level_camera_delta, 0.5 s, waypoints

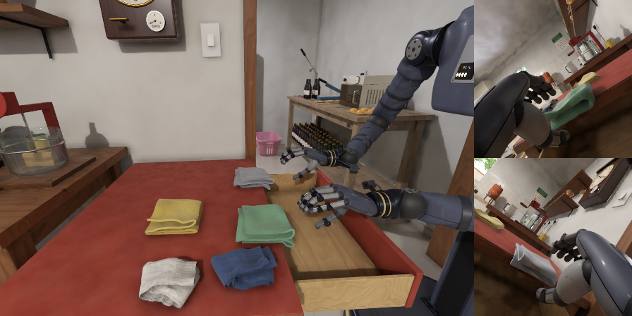R 189 322 735, -81 58 -3, -58 -81 -3, 63, tips 15 8 124, 21 86 125, 4 86 125, -13 86 121, -27 88 109. L 179 323 458, -80 59 -1, 59 80 1, 63, tips 15 -8 124, 21 -86 125, 4 -86 125, -13 -87 122, -28 -89 109. Base. Camera 1161, -1 35 94, 100 3 0

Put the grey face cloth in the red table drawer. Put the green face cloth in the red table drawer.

R440519501500500501501t500501500i500499500m500499500r500499500l500500500 L459515502500497503501t500500500i500501500m500501500r500501500l500500500 B500500500
